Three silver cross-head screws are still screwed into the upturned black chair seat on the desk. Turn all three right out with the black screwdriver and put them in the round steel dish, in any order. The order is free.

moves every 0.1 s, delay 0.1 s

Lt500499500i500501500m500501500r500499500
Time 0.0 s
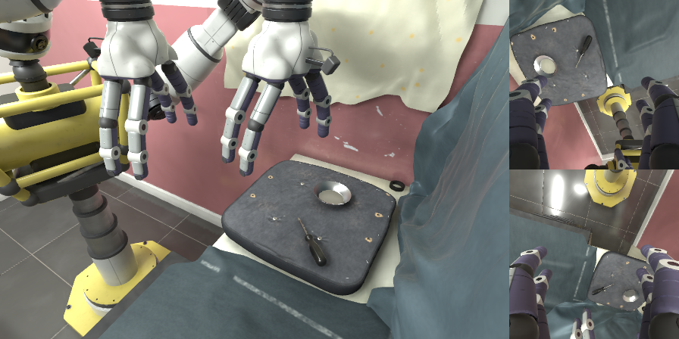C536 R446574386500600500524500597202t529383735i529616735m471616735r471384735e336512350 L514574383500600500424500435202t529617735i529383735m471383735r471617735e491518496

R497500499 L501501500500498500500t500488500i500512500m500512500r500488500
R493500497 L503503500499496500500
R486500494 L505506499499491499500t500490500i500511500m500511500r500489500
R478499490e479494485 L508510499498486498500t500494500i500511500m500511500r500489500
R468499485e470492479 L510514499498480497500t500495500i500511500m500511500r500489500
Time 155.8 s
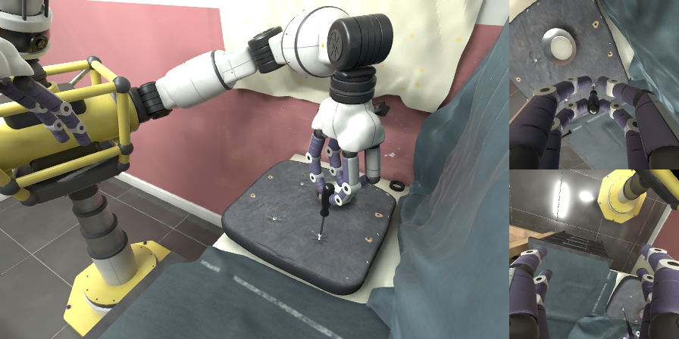C536 R389574361500600500524500597202t529383735i529616735m471616735r471384735e281509318 L553608383508600501528499404012t529519735i529482735m471476736r471522735e514552492

L500500490500546500500e502506501
L498500490500546500500
L496500490499546499500
L495500491499546499500
L494500492500547500500
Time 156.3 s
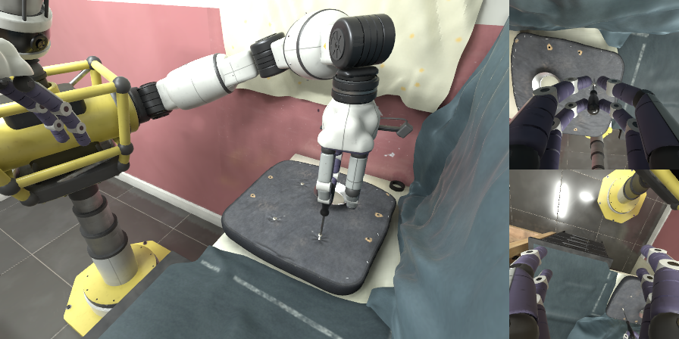C536 R389574361500600500524500597202t529383735i529616735m471616735r471384735e281509318 L552608377506600494443499418012t529519735i529482735m471476736r471522735e515556491

L492500493500547500500e502506496
L490501495500546500500e501503497
L490500497500547500500
L489499498500548500500
L489500500500548500500
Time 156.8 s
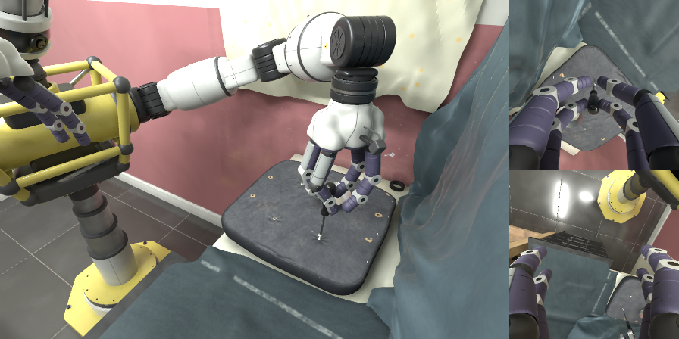C536 R389574361500600500524500597202t529383735i529616735m471616735r471384735e281509318 L547608374500600492400499494012t529519735i529482735m471476736r471522735e516559490

L489501502500548500500
L490500504501547501500e500505494
L492501505501544501500e499501495
L494502505501535500500e500502497
L497503503
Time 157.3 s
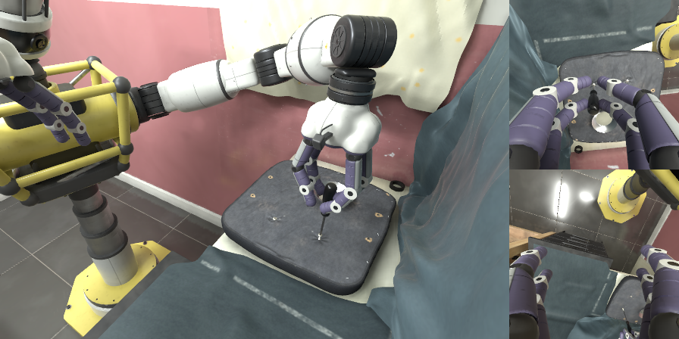C536 R389574361500600500524500597202t529383735i529616735m471616735r471384735e281508318 L542608376493600495431499573012t529519735i529482735m471476736r471522735e517562488

L501504499501492500500
L505504496500471501500
L508504494500458501500
L511504495500451501500
L511504496500450500500e498493506
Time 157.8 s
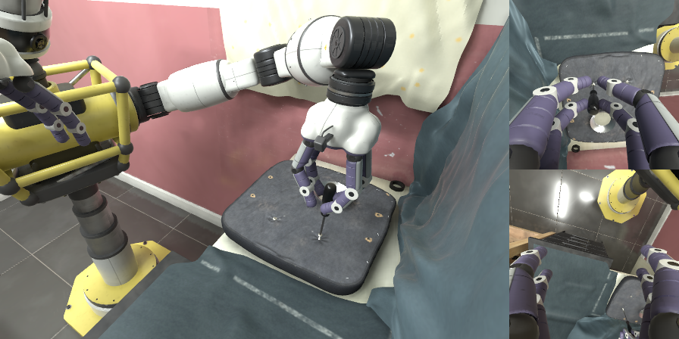C536 R389574361500600500524500597202t529383735i529616735m471616735r471384735e281508318 L543608375495600494410499544012t529519735i529482735m471476736r471522735e517561488

L512504499499450500500
L511504501499451500500
L512504503499451500500
L511504504499451500500
L510504506499452499500e499493509
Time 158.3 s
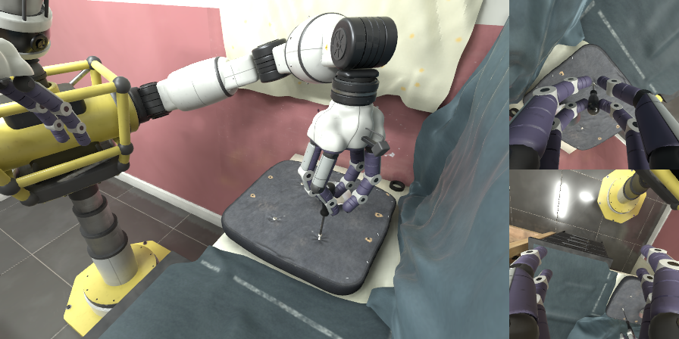C536 R389574361500600500524500597202t529383735i529616735m471616735r471384735e281509318 L549608375501600493407499463012t529519735i529482735m471476736r471522735e516558489

L509504508499451499500
L506504509499453499500
L506504510499453499500
L504504511500451499500
L502504511500451500500e497492503
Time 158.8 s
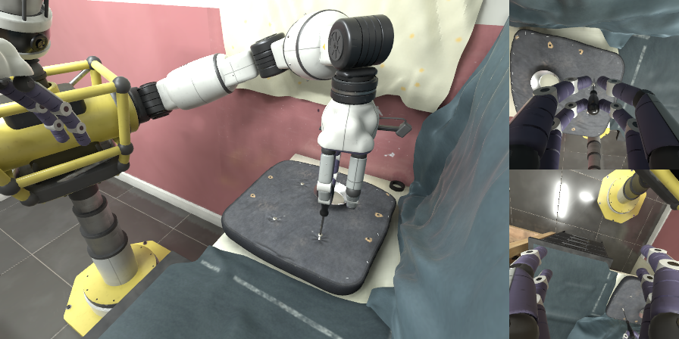C536 R389574361500600500524500597202t529383735i529616735m471616735r471384735e281509318 L553608380508600497480498402012t529519735i529482735m471476736r471522735e515554492

L499504510500453500500e497491503
L498504510500453499500e498493501
L496504510501452499500e497493501
L494504509501451500500e497494499
L493504507501452500500e497495498
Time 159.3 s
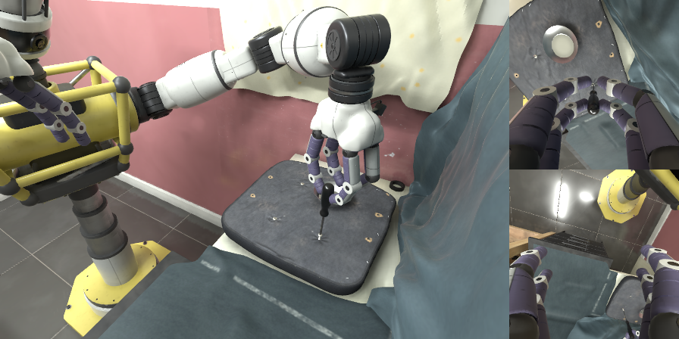C536 R389574361500600500524500597202t529383735i529616735m471616735r471384735e281509318 L552608385507600503557498418012t529519735i529482735m471476736r471522735e513551493

L492504506501453500500e492485498
L491504504501452500500e490481498
L491504503501451500500e492486497
L491504500501452500500e494492495
L490504499501453500500e496494495
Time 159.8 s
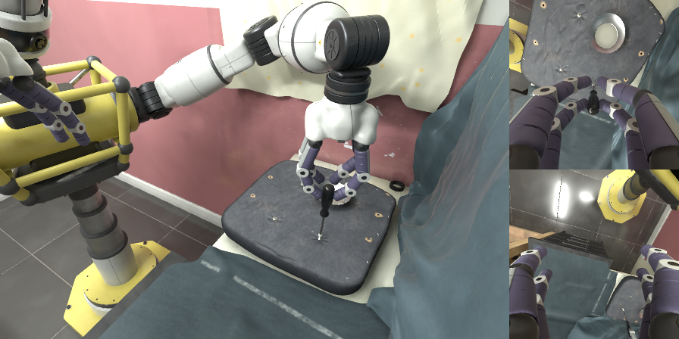C536 R389574361500600500524500597202t529383735i529616735m471616735r471384735e281509318 L546608388501600507600499502012t529519735i529482735m471476735r471522735e509543493

L490504497501452500500e496494495
L492504495501452500500e495494494
L493504493501452501500e495494494
L494504492501450501500e495494494
L495504492501452501500e497496496
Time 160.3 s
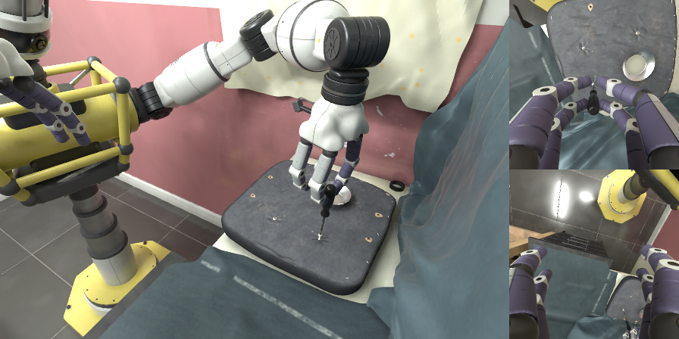C536 R389574361500600500524500597202t529383735i529616735m471616735r471384735e281509318 L541608385495600506560498580012t529519735i529482735m471476736r471522735e506539491

L497504492500460501500e500501498
L500504493500469501500
L500504497500482501500
hold
hold
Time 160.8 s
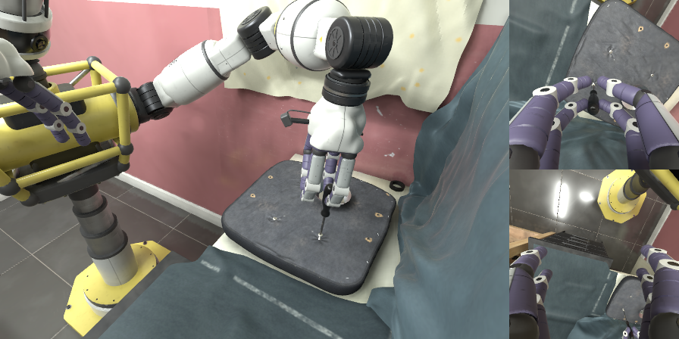C536 R389574361500600500524500597202t529383735i529616735m471616735r471384735e281509318 L539608382493600502509499600012t529519735i529482735m471476735r471522735e506538490

L502504500
L502504500501501501500
L501501503501511501500
L502499506500524501500
L504499509500536501500
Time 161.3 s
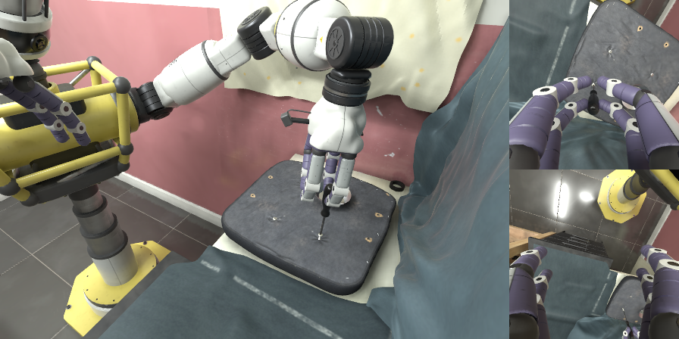C536 R389574361500600500524500597202t529383735i529616735m471616735r471384735e281509318 L539608382493600503515498599012t529519735i529482735m471476736r471522735e506538490

L505499510500544500500
L506500508501548500500
L508500507501547499500e502503499
L509500506501547499500
L509499504500546499500
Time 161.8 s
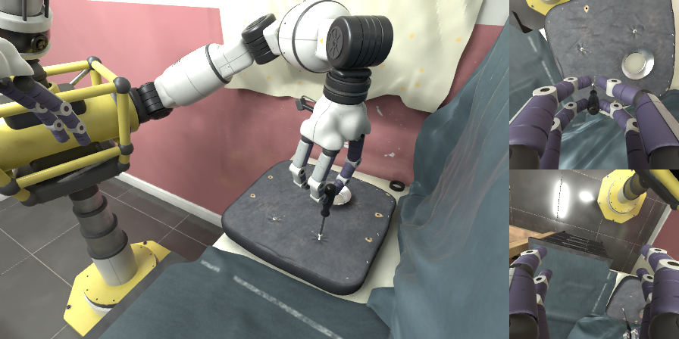C536 R390574361500600500524500597202t529383735i529616735m471616735r471384735e281509318 L543608387497600508587499549012t529519735i529482735m471476736r471522735e509543492

L510501502500546500500
L511501501501546500500
L510500499501546499500e502504500
L509499497500546499500e502502502
L509500495500546499500e503505502
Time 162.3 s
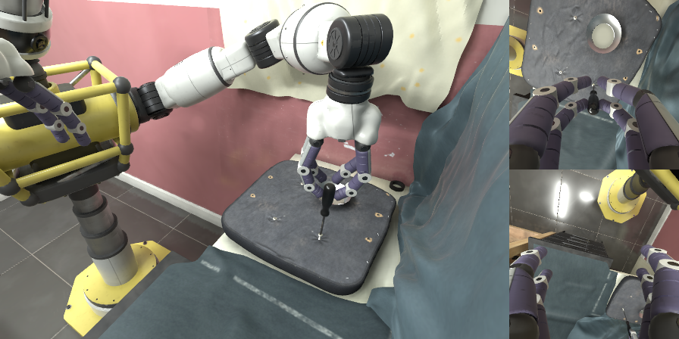C536 R390574361500600500524500597202t529383735i529616735m471616735r471384735e281509318 L548608388503600508596499471012t529519735i529482735m471476736r471522735e511546492

L509501493500546499500e503506502
L507501492500545499500e503506502
L505499491499547499500e504506502
L504499490499547499500e504507502
L503501490500547500500e503508501
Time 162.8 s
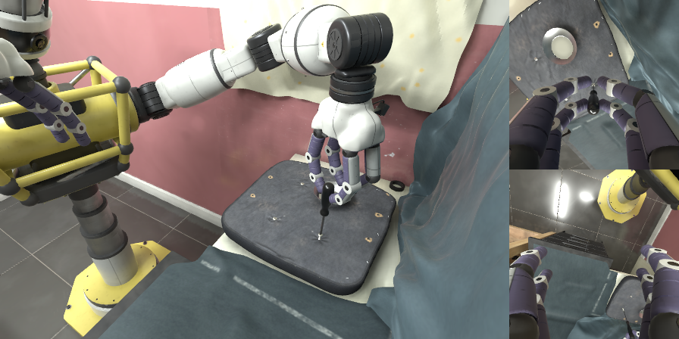C536 R389574361500600500524500597202t529383735i529616735m471616735r471384735e281508318 L553608384508600502537499407012t529519735i529482735m471476736r471522735e512549492

L501500490500547500500e503507500
L498500490499546500500e503507501
L497500490499545499500
L495500490499546499500
L493500491500547500500
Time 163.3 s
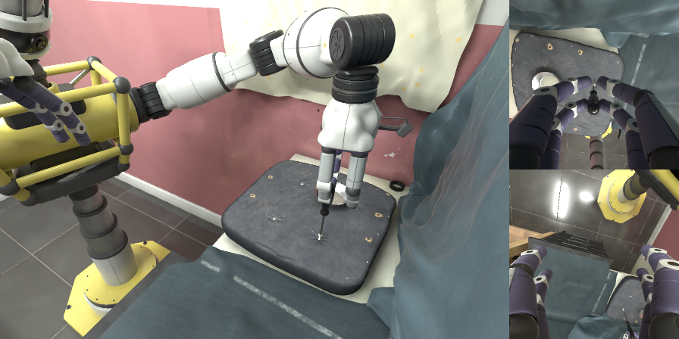C536 R389574361500600500524500597202t529383735i529616735m471616735r471384735e281509318 L553608378507600495451499413012t529519735i529482735m471476736r471522735e514553492

L492500494500547500500
L490500495500549500500e502506498
L489500497500548500500e502505496
L489500498500548500500e502506496
L490501500500548500500e502507496
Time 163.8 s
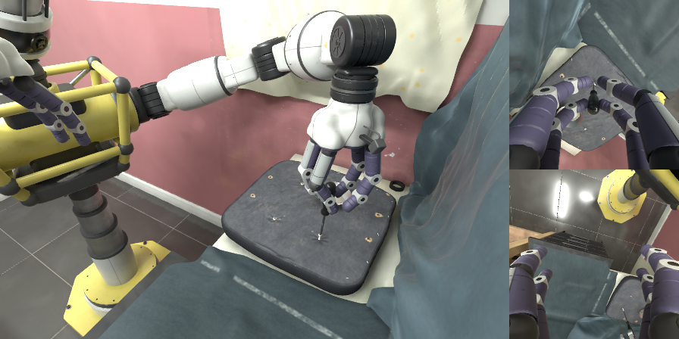C536 R389574361500600500524500597202t529383735i529616735m471616735r471384735e281509318 L547608375500600492401499486012t529519735i529482735m471476736r471522735e516558490

L490500503500547501500e501505495
L490500504501549501500e500506494
L491501505501544500500e501506494
L493502505501534500500e501505496
L498503502501513500500e499500499
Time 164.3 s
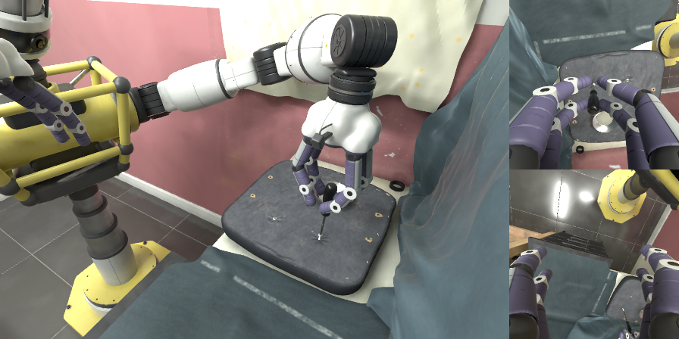C536 R390574361500600500524500597202t529383735i529616735m471616735r471384735e281509318 L542608376494600495428499569012t529519735i529482735m471476736r471522735e516561488

L502504498500490500500
L505504495500469501500
L509504495500457501500
L511504495500451501500
L511504497500449500500
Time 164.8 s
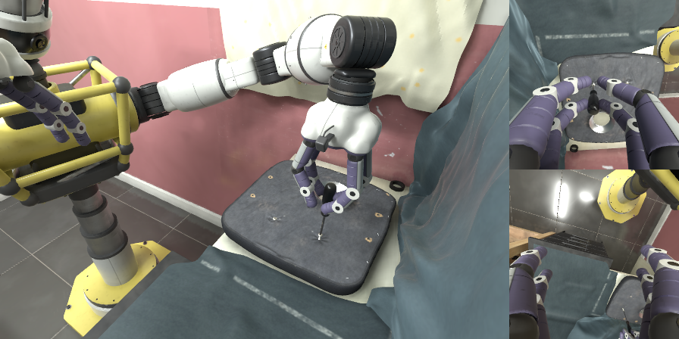C536 R389574361500600500524500597202t529383735i529616735m471616735r471384735e281509318 L544608375496600494409499542012t529519735i529482735m471476735r471522735e516560488

L512504499499450500500e499492508
L512504501499450500500
L511504503499451500500
L511504505499451500500
L510504507499452499500
